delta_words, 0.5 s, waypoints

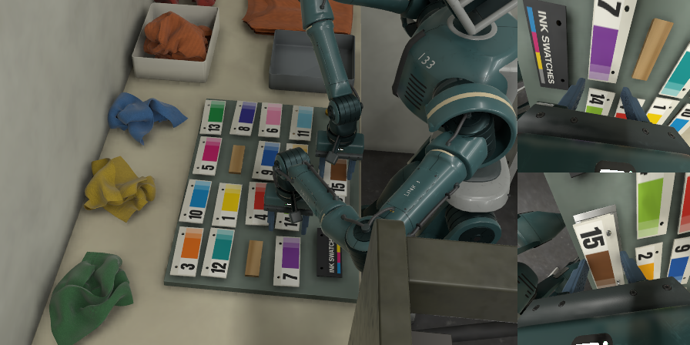R 210 1248 1192, 0 100 1, -100 0 10, 57. L 88 1268 1035, 0 100 -1, -99 0 13, 65. Base. Camera 1334, 1 72 69, 100 -2 0

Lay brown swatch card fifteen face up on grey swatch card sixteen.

R left 1 down 2 tipaway 0 close 5 L right 0 B500500500
